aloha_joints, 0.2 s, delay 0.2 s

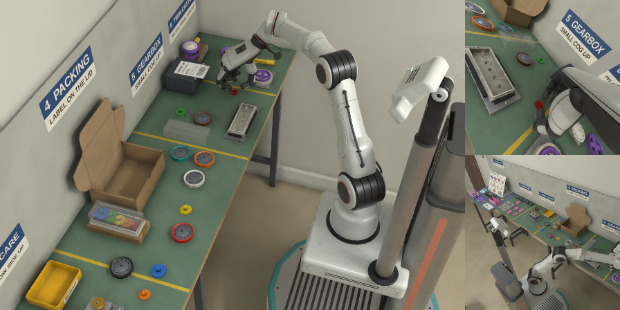R joints 49 32 76 19 82 -117, 586 -378 16, 4 3 -100, 87 49 5, 16, tips 24 40 155, 24 93 157, 9 62 105, -14 57 94, -31 55 84. Torso joints 288. Base. Camera 43 1178 1380, 23 -65 -72, -94 -33 -1
[0.853, 0.552, 1.330, 0.328, 1.430, -2.036, 0.12, 0.024, 0.040, 0.155, 0.024, 0.093, 0.157, 0.009, 0.062, 0.105, -0.014, 0.057, 0.094, -0.031, 0.055, 0.084, 0.288, 0.000, 0.000, 0.000]

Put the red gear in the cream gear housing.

[0.851, 0.562, 1.339, 0.339, 1.410, -2.041, 0.11, 0.024, 0.041, 0.155, 0.024, 0.093, 0.157, 0.009, 0.062, 0.105, -0.014, 0.057, 0.094, -0.030, 0.055, 0.084, 0.288, 0.000, 0.000, 0.000]
